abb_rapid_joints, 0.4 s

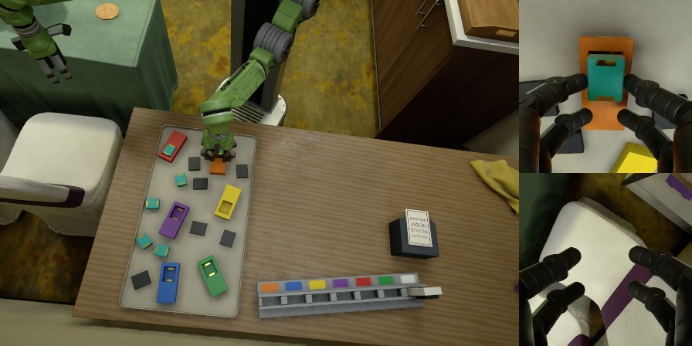R joints 15 32 54 23 54 -139 -17, 625 -345 196, 0 0 -100, 56 83 0, 42, tips 18 -29 147, 18 29 147, -18 29 147, -18 -29 147. L joints -3 7 52 41 44 -125 -18, 576 170 51, 1 0 -100, -42 91 -1, 29, tips 19 22 147, 18 -23 147, -18 -20 146, -18 20 146. Torso joints 737. Base. Camera 947 408 981, -37 -9 -92, -45 89 10
T_ROB_R: MoveAbsJ [15.3,32.3,53.7,22.9,53.6,-139.3,-17.5], vmax, fine, tool0;
T_ROB_R: g_MoveTo 41.7;
T_ROB_R: Set_thumb [18.4,-29.0,146.6];
T_ROB_R: Set_index [18.4,28.8,146.6];
T_ROB_R: Set_middle [-18.4,28.8,146.6];
T_ROB_R: Set_ring [-18.4,-28.7,146.6];
T_ROB_L: MoveAbsJ [-3.1,7.3,52.4,41.2,43.8,-124.7,-18.1], vmax, fine, tool0;
T_ROB_L: g_MoveTo 29.2;
T_ROB_L: Set_thumb [18.7,22.2,147.2];
T_ROB_L: Set_index [18.4,-23.1,146.8];
T_ROB_L: Set_middle [-18.4,-19.9,146.3];
T_ROB_L: Set_ring [-18.4,19.8,146.3];
Set_torso [736.9];
Set_base [0.0,0.0,0.0];

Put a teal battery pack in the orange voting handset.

T_ROB_R: MoveAbsJ [15.2,32.5,53.5,22.8,53.5,-139.2,-17.5], vmax, fine, tool0;
T_ROB_R: g_MoveTo 42.2;
T_ROB_R: Set_thumb [18.4,-28.6,146.6];
T_ROB_R: Set_index [18.4,29.8,146.6];
T_ROB_R: Set_middle [-18.4,29.8,146.6];
T_ROB_R: Set_ring [-18.4,-29.7,146.6];
T_ROB_L: MoveAbsJ [-3.0,8.0,49.7,41.1,42.0,-121.6,-19.9], vmax, fine, tool0;
T_ROB_L: g_MoveTo 13.7;
T_ROB_L: Set_thumb [18.7,19.3,146.2];
T_ROB_L: Set_index [18.4,-20.1,145.8];
T_ROB_L: Set_middle [-18.4,-20.4,146.4];
T_ROB_L: Set_ring [-18.4,20.3,146.4];
